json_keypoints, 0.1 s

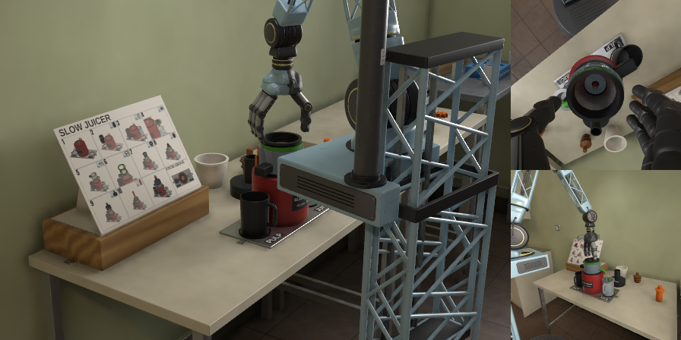R 499 -112 290, 0 0 -100, 42 91 0, 122, tips 0 -74 176, 30 71 178, 0 71 178, -30 71 178. Base. Camera -1005 1423 957, 68 -65 -35, -69 -73 0
{"arm": {"points": [499.1, -112.3, 409.8, 469.9, -176.4, 289.5, 528.9, -47.5, 290.1], "thumb": [0.0, -73.7, 175.6], "index": [30.3, 71.3, 178.2], "middle": [0.0, 71.4, 178.2], "ring": [-30.3, 71.0, 178.2]}, "base": [0.0, 0.0, 0.000]}

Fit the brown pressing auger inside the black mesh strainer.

{"arm": {"points": [516.9, -121.4, 431.8, 490.2, -180.2, 311.6, 543.9, -61.7, 312.1], "thumb": [0.0, -66.2, 175.6], "index": [30.3, 64.2, 178.2], "middle": [0.0, 64.3, 178.2], "ring": [-30.3, 64.0, 178.2]}, "base": [0.1, 0.0, 0.000]}
